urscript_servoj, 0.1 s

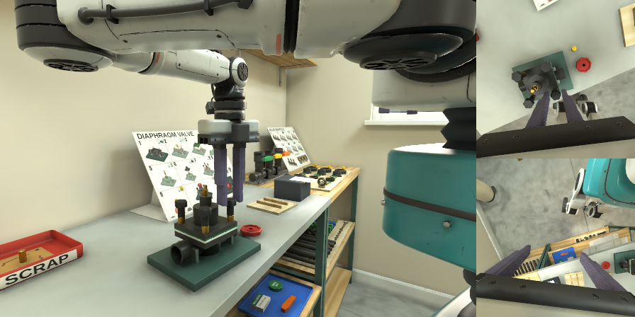R joints 133 65 -98 120 -58 107 -121, 322 -280 1150, 0 0 -100, 0 100 0, 128. L joints 92 50 -92 116 91 -89 -104, 404 199 954, 0 0 -100, 17 -99 0, 32. Torso joints 386. Base. Camera -71 461 1113, 85 -51 -13, -51 -86 0
servoj([2.3239, 1.1355, -1.7156, 2.0995, -1.0130, 1.8675, -2.1152]) # right
rq_move(0) # right
servoj([1.5989, 0.8725, -1.5976, 2.0283, 1.5838, -1.5568, -1.8201]) # left
rq_move(191) # left
set_torso([0.386])
set_base([0.000, 0.000, 0.0000])

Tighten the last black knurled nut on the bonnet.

servoj([2.3210, 1.1370, -1.7174, 2.1026, -1.0159, 1.8642, -2.1152]) # right
servoj([1.6026, 0.8712, -1.6069, 2.0278, 1.5828, -1.5506, -1.3048]) # left
set_torso([0.388])
set_base([0.000, 0.000, -0.0001])
